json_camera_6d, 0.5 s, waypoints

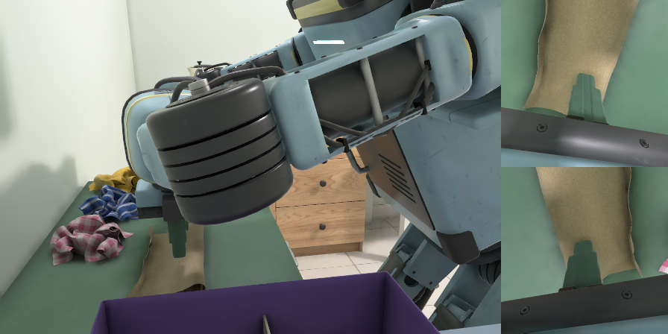R -128 107 814, 5 98 17, -99 7 -11, 0. L -118 135 715, 2 92 39, 99 -7 11, 0. Base. Camera 1153, -4 -96 -28
{"right": {"position": [-0.128, 0.107, 0.814], "rotation": [0.122, 0.160, -0.980, -0.991, 0.071, -0.111], "gripper": 0.000}, "left": {"position": [-0.118, 0.135, 0.715], "rotation": [-0.131, -0.388, 0.912, 0.991, -0.065, 0.115], "gripper": 0.000}, "base": [0.000, 0.000, 0.000]}

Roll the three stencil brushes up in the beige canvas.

{"right": {"position": [-0.126, 0.125, 0.819], "rotation": [0.122, 0.160, -0.979, -0.991, 0.072, -0.112], "gripper": 0.004}, "left": {"position": [-0.116, 0.153, 0.721], "rotation": [-0.131, -0.388, 0.912, 0.991, -0.066, 0.114], "gripper": 0.003}, "base": [0.000, 0.000, 0.000]}
